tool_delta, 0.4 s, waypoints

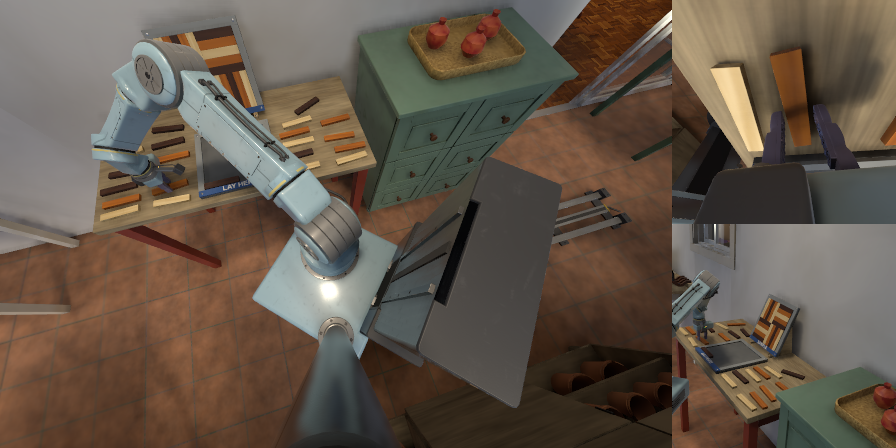R -571 663 392, 0 100 0, -39 0 92, 30. Camera 685, 0 93 37, 100 0 0

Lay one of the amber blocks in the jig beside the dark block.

R500500502500500500470
